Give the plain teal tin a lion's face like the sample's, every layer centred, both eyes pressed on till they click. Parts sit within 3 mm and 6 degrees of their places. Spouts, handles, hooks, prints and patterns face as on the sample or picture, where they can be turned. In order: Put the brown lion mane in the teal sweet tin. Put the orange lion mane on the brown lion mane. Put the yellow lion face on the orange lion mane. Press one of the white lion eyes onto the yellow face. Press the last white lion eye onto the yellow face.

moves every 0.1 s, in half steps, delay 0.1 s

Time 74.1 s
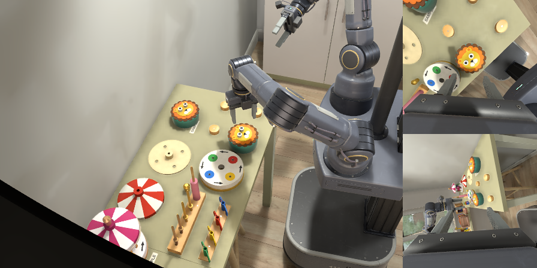C549 R553778609441534427522594527080e618698612 L517793520502600494597500526077e543710453

L504492493
hold
hold
hold
hold
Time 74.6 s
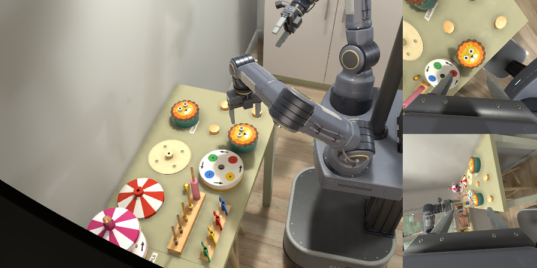C549 R553778609440534427522594527080e618698612 L518791518502600493597500526080e544710453

hold
hold
hold
hold
hold
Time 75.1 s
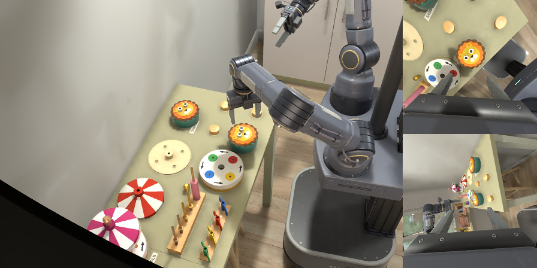C549 R553778609440534427522594527080e618698612 L518791518502600493597500526080e544710453

hold
hold
hold
hold
hold
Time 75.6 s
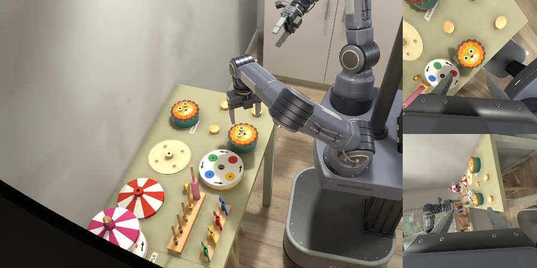C549 R553778609440534427522594527080e618698612 L518791519502600493597500526080e544710453

done
